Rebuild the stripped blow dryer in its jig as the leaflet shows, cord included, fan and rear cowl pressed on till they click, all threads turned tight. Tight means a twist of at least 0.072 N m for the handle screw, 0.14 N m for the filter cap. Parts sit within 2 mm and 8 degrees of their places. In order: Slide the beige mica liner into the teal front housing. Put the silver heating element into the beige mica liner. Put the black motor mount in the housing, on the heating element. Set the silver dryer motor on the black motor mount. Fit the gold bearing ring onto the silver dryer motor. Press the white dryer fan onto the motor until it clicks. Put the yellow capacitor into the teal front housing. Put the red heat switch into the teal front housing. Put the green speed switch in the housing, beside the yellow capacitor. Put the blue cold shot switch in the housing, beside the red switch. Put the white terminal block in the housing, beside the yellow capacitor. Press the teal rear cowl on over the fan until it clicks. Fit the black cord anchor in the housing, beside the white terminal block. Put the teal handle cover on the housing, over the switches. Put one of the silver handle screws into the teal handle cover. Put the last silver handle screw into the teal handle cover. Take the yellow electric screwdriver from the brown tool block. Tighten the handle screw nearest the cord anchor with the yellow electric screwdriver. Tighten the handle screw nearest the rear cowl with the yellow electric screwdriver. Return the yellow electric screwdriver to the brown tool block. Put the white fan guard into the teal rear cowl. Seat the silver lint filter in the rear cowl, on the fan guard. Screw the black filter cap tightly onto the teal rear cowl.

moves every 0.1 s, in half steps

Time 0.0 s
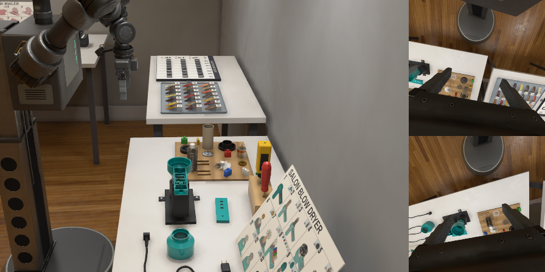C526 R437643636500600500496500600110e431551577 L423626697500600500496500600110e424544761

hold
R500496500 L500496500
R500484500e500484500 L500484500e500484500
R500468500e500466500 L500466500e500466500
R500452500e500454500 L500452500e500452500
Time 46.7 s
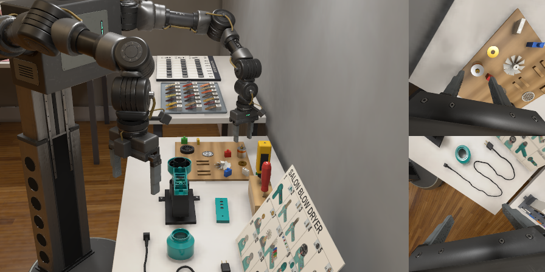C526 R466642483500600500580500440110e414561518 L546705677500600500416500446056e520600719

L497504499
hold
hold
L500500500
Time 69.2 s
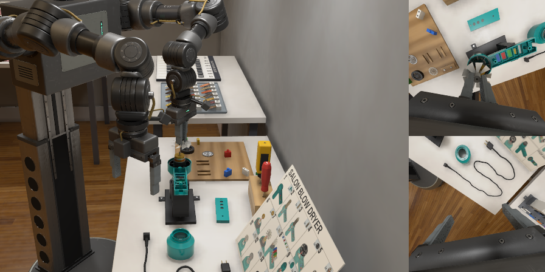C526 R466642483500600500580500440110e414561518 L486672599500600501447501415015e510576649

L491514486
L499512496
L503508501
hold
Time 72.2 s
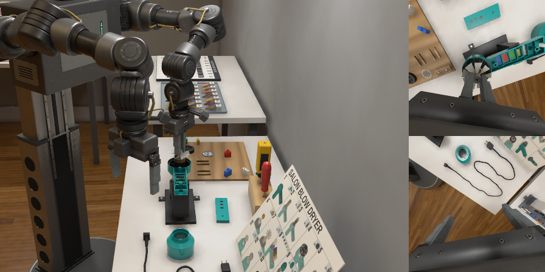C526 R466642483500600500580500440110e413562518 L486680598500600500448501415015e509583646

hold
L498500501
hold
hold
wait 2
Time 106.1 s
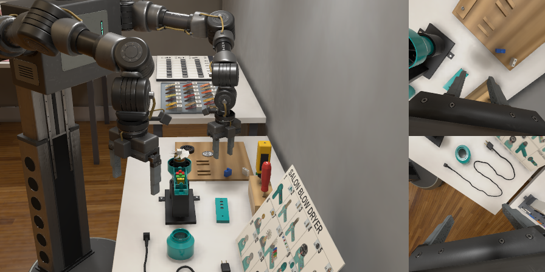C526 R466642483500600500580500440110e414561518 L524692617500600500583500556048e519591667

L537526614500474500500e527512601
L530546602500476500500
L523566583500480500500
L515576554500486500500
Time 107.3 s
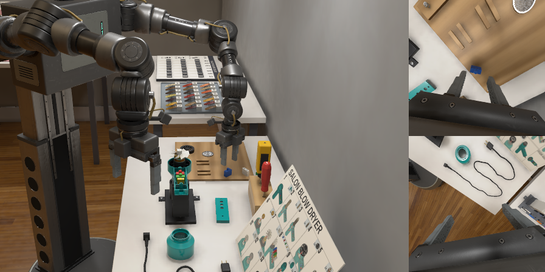C526 R466642483500600500580500440110e414561518 L530710637500600500572500569048e522603686

L500500500
hold
L500510500500500500496
L497528497
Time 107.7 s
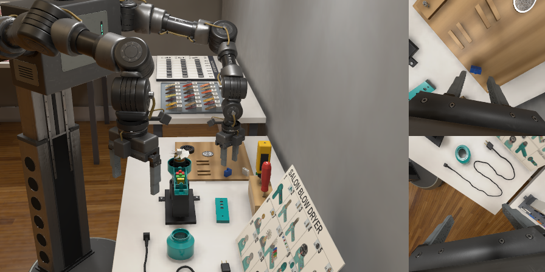C526 R466642483500600500580500440110e414561518 L530711637500600500572500569047e522604685

L494542496500502500500
L497544497500502500496
L497534499e493518487
L500520500
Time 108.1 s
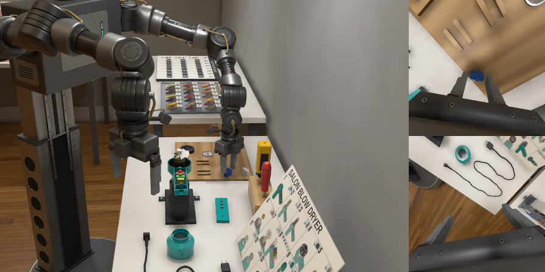C526 R466642483500600500580500440110e414561518 L529719637500600500573500569040e520609683

L500508500
hold
hold
L500500500500500500496
hold
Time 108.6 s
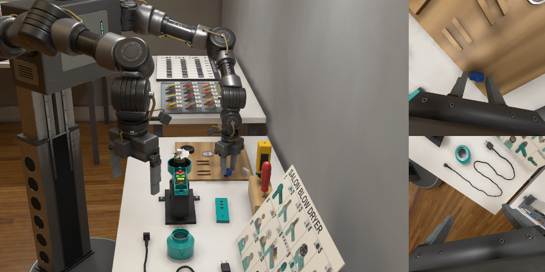C526 R466642483500600500580500440110e413561518 L530720637500600500573500569040e520610682

hold
L498500501500500500496
hold
L501500502500500500496
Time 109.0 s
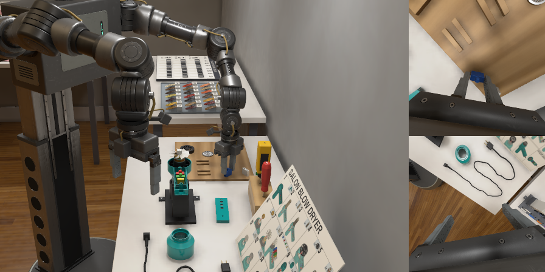C526 R466642483500600500580500440110e413561518 L529720637500600500573500569029e520610682

hold
L500500500500500500496
hold
L500500500500500500496
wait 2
L494480489500502500500
L489458474500506500500
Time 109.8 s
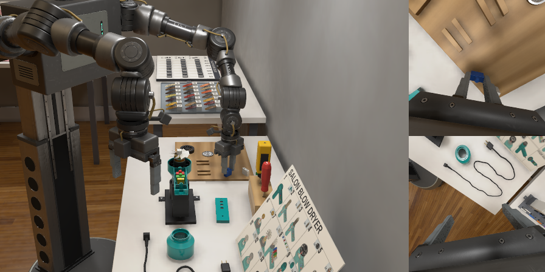C526 R466642483500600500580500440110e413561518 L529719636500600500573500568029e520609682

L477444449500516500500
L466444427500522500500
L458444413500526500500e490464425
L459444408502526499500
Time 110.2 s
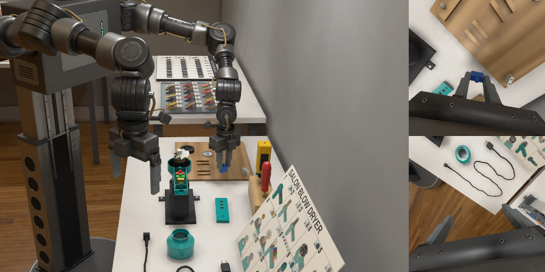C526 R466642483500600500580500440110e414561518 L524708624500600500581500558029e520603673

L459444408500528500500
L458446413500526500500
L455444414500526500500
L451444416500528500500e469464424
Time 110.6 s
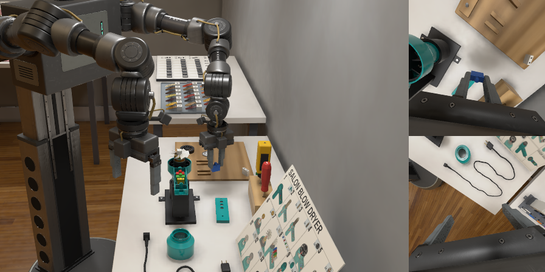C526 R466642483500600500580500440110e414561518 L515697606500600500590500543029e515596658

L446444420500528500500e467460425
L442444421500528500500e463458426
L433444431500526500500
L427444439500526500500
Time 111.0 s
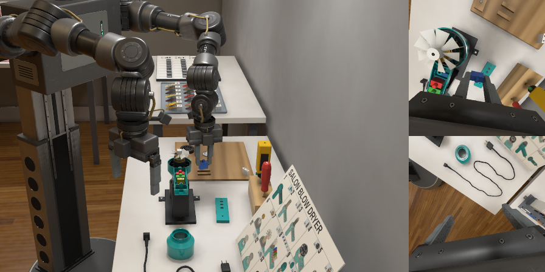C526 R466642483500600500580500440110e414561518 L504686591500600500597500525029e508588645

L418446449500526500500
L417454457501524502500
L436480470501516502500
L460508484500510500500
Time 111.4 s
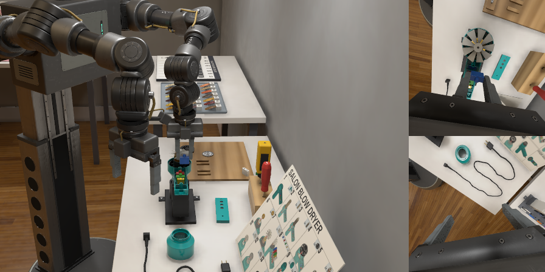C526 R466642483500600500580500440110e414561518 L489678582500600501600500510029e501583636

L485518493
L496514499
hold
L501504502
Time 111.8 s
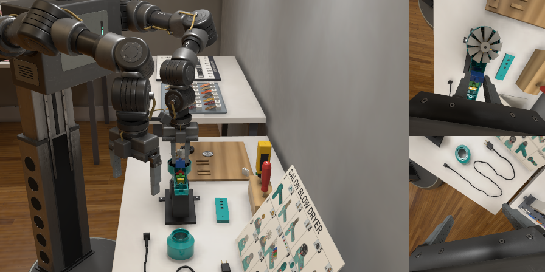C526 R466642483500600500580500440110e414561518 L487681581500600500600500508029e500585635

hold
hold
hold
hold
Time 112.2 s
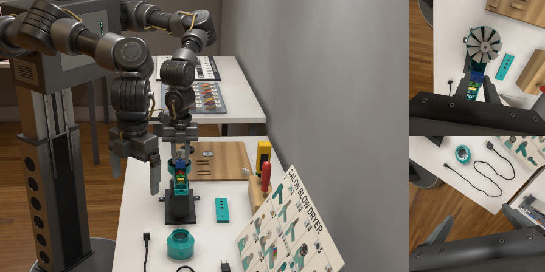C526 R466642483500600500580500440110e414561518 L487681581500600500600500508029e500585635

L499522503
L499542503
L498546501
L499532498
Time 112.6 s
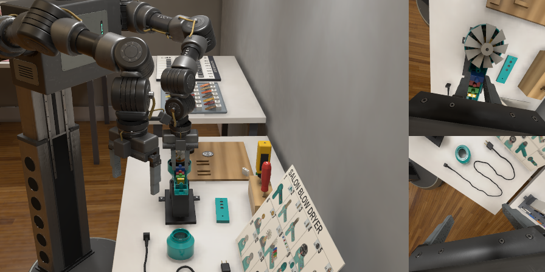C526 R466642483500600500580500440110e414561518 L487688582500600500600500508029e500590634

L498518501
L500510500e497502499
L500504500e497496499
hold
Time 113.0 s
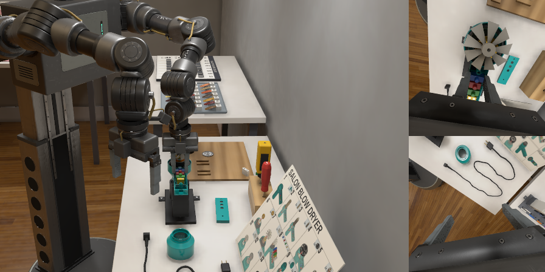C526 R466642483500600500580500440110e414561518 L487689581500600500600500508029e499591634

hold
hold
L500502500500500500510
L500502500500500500508
hold
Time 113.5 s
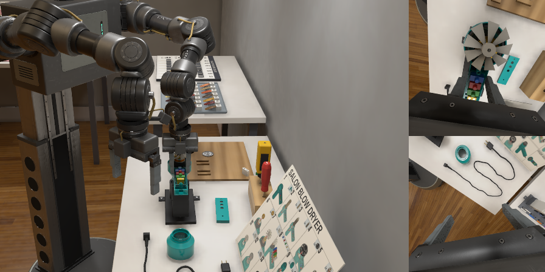C526 R466642483500600500580500440110e414561518 L487690581500600500600500508039e499591633

hold
L501482502
L501454502
L510426509498506501500
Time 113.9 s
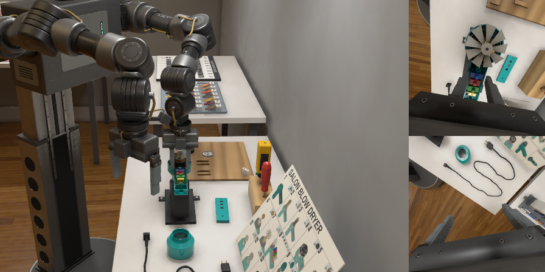C526 R466642483500600500580500440110e414561518 L487684582500600500600500508037e500588634

L526410527500514500500
L548426546500524500512
L568466567500534500500e542456564
L581506579501540502500
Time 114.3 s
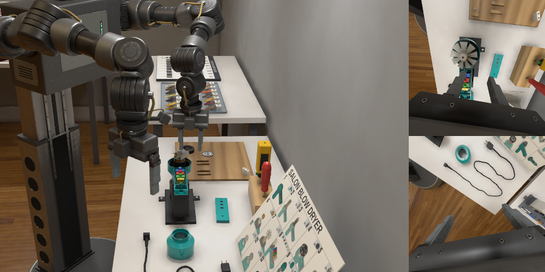C526 R466642483500600500580500440110e414561518 L497673591500600500599500490049e507578644

L585528584501542502500
L585538582500542500500
L585540582502542499500
L582540581502542499500e529508564
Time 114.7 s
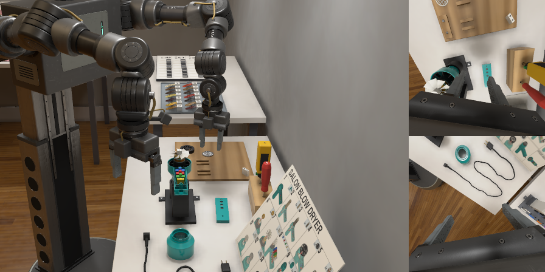C526 R466642483500600500580500440110e414561518 L514680607500600500593501462049e515579658

L585540582500544500500e527510565
L584540581499544498500e527518569
L585540582499542498500e525526570
L585542582500542500500e522536568
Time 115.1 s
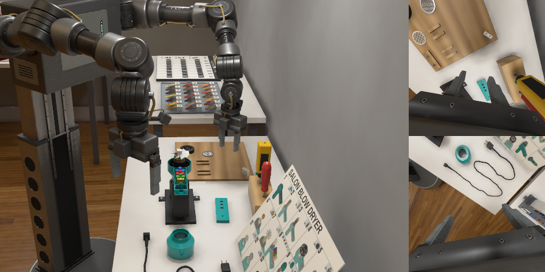C526 R466642483500600500580500440110e413561518 L530688624500600500578500437049e520582671

Re501500502 L584540580500542500500e516538562
L576552575500540500500e511552554
L565568562499534498500e506560534
L546582545501524497500
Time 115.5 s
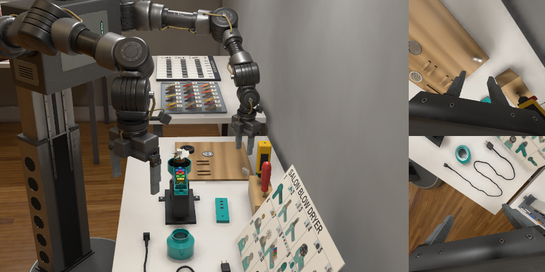C526 R466642483500600500580500440110e413561518 L544700637500600500560500420049e522592681

L526578525501514497500e494564496
L509558507e492554496
L500532500
L497512499
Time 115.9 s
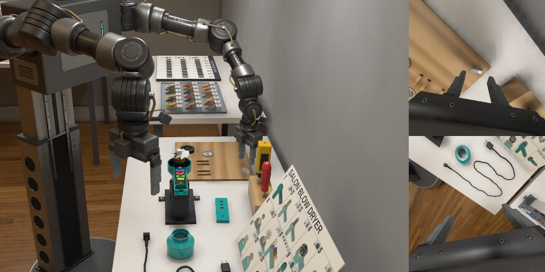C526 R466642483500600500580500440110e413561518 L547710639500600501556500417049e521602681

hold
hold
L500500500
hold
hold
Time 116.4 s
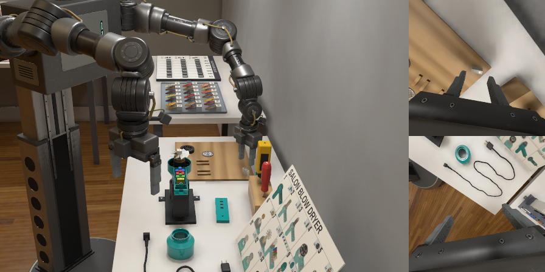C526 R466642483500600500580500440110e413561518 L547710639500600500556500417049e521602681

L500518500500500500496
L500536500
L500548500499500503500
L500542500498500501496
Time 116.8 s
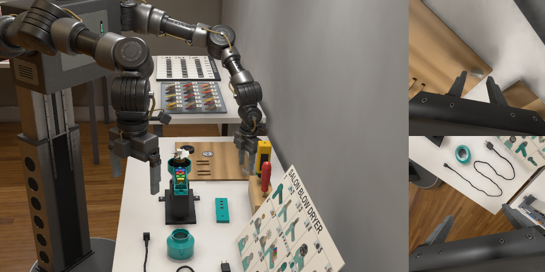C526 R466642483500600500580500440110e413561518 L547717639500600500556500417041e520607679

L500528500
L500514500
L500504500500500500500
hold
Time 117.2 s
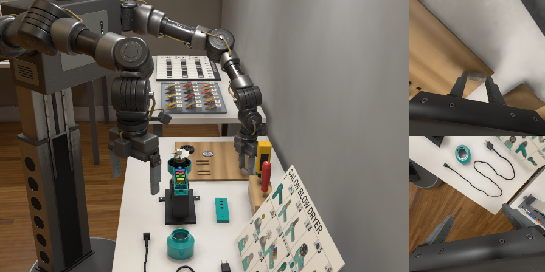C526 R466642483500600500580500440110e413561518 L547720639500600500556500417041e519610678

hold
L500500500500500500496
hold
hold
L500500500500500500496
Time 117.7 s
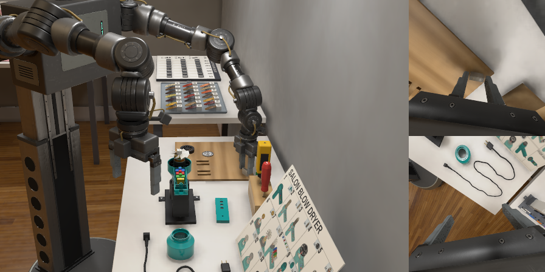C526 R466642483500600500580500440110e413561518 L547720639500600500556500417037e519610678

hold
L500500500500500500496
hold
L500500500500500500496
hold
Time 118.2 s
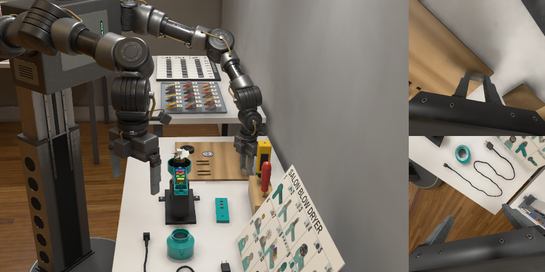C526 R466642483500600500580500440110e413561518 L547720639500600500556500417030e519610678

L498500501500500500496
hold
hold
hold
L497468497500498500500
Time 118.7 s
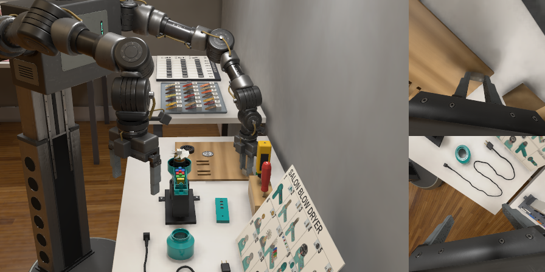C526 R466642483500600500580500440110e413561518 L547720639500600500556500417030e519610678

L492438488500496500500
L475418464500486500500
L454422442500478500500
L438434422500470500500e499462462
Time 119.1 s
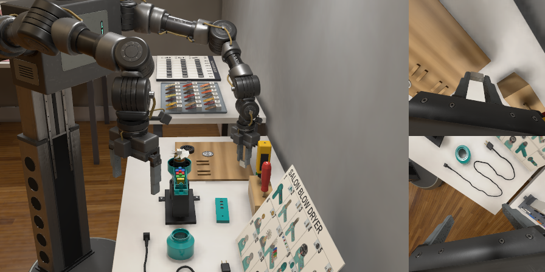C526 R466642483500600500580500440110e413561518 L542707633500600500563500422030e521601679

L430448410501464502500
L427460407501462502500
L428462407501462502500
L427462407500462500500
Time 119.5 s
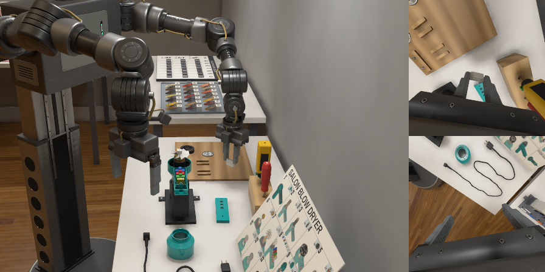C526 R466642483500600500580500440110e413561518 L528697616500600500580500440030e519598668

L427460407500462500500
L426460405500462500500
L426460405500462500500e461484414
L427462407500464500500e455472410
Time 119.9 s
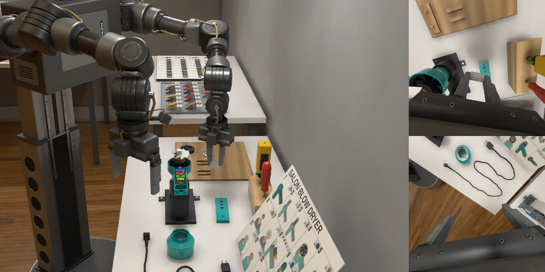C526 R466642483500600500580500440110e413561518 L514690597500600500593500463030e512596653

L429462408500464500500e448462408
L429462408500462500500e439466413
L427460407498462501500e436468415
L427460407498462501500e427472415
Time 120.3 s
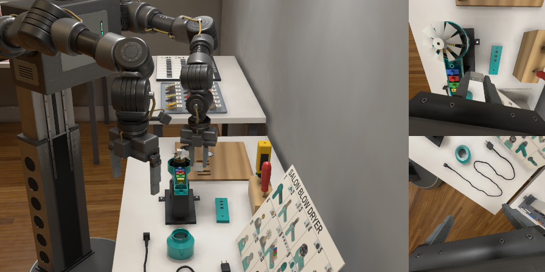C526 R466642483500600500580500440110e413561518 L500682579500600500599500487030e501590635

Re502506499 L432464410500464500500e421482420
L446488432500472500500e433502437
L466512457500484500500
L486516479498492501500
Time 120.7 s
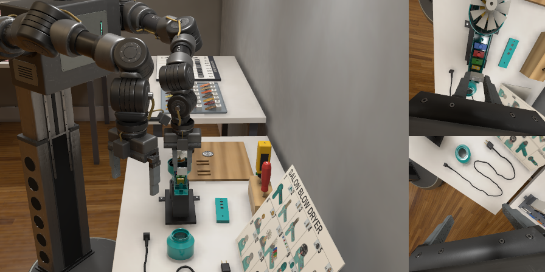C526 R466642483500600500580500440110e414562518 L489679565500600500600500507030e488589623

L496514495
hold
L501502502
hold
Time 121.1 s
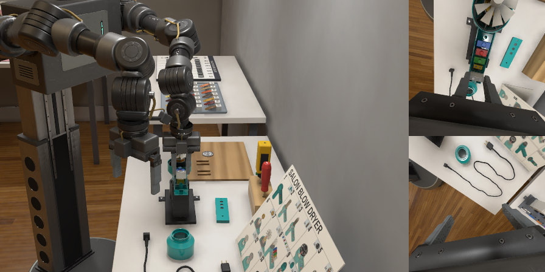C526 R466642483500600500580500440110e414562518 L488681564500600499600501508030e487590622

hold
L501524502502500499500
L501544504
L499548503502500499500
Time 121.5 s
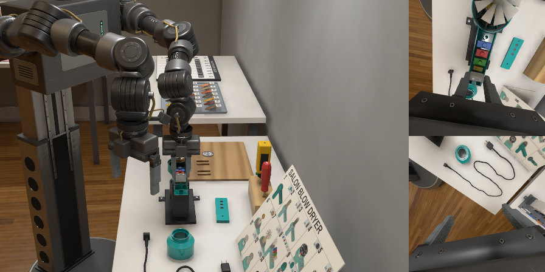C526 R466642483500600500580500440110e414562518 L488685564500600500600500508030e485593621

L500532500
L500518500
L501510502
hold
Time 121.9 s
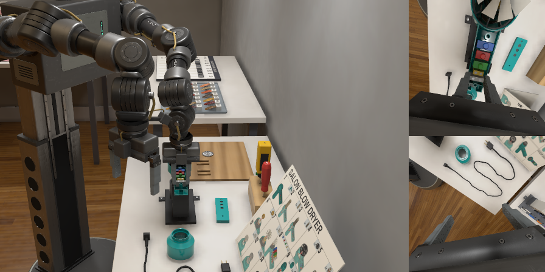C526 R466642483500600500580500440110e414562518 L488690564500600500600500508030e484597620

hold
hold
R510522516500514500462 L500502500500500500510
R518542534500528500500 L500498500500500500508
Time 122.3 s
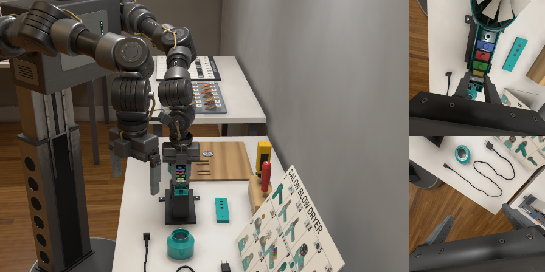C526 R466643484500600500579500438110e414562517 L488690564500600500600500508030e484597620

R525556546500538500500 L501474502
R528558548500542500500 L503446509
R526560550500542500500 L508426533e551440537
R525560553500542500500 L512426564e572426559
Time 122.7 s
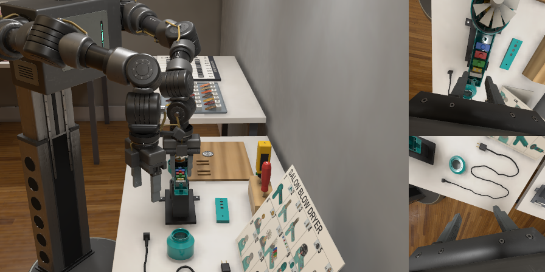C526 R471655493500600500559500419072e416570517 L489681566500600500600500508038e489591624

R527560552500542500500 L519444595500498500500e585436582
R527560552500542500500 L523468611e581454590
R526562550500542500500 L525484617501498502500e574460595
R528560549499542498500 L525486617501498502500e563464592
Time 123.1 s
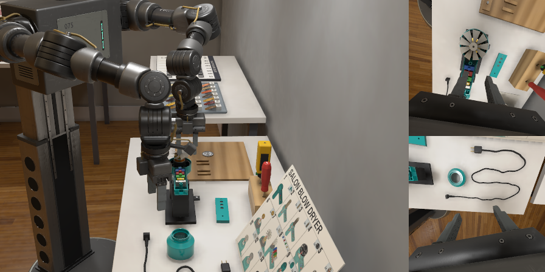C526 R477667503499600500534500406072e420579519 L493673586501600500600499509038e505579641

R526560548499542498500 L523490617503496501500e558474596
R526560548500542500500 L523488617
R526560550500542500500 L525488617
R527560552500542500500 L525488618501498502500
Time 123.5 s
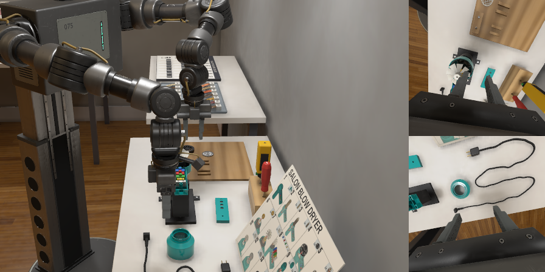C526 R482679512499600500506500400072e426589524 L497671608500600500599500511038e515575660

R527560552499542498500 L525488618
R526560550499542498500 L523486617500498500500e526484610
R526560548500542500500 L522486615502498499500e520482610
R525560546500540500500 L522486615e513482614
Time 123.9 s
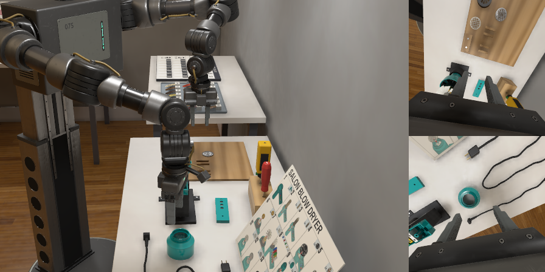C526 R487691522500600500477500403072e431599532 L502668632500600500599500512038e521573683

R518558534500528500500 L523488613500498500500
R511554519499516498500 L526488614500496500500
R505538507 L524486615
R501520502 L523488611
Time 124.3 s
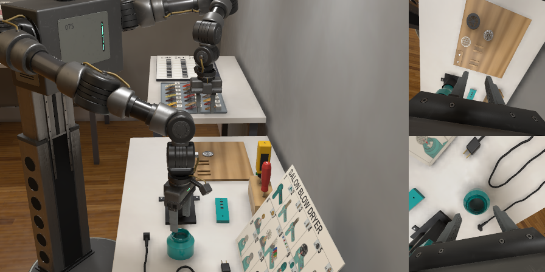C526 R490701527500600500463500407072e435607539 L507666654500600500599500514038e522571707

R499506498 L516498588503498501500
L511510562
L507512531
hold
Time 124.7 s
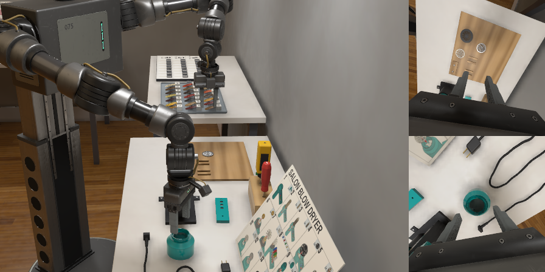C526 R490702527500600500464500407072e435608539 L510667668500600500599500515038e519574722

hold
hold
hold
L498500501
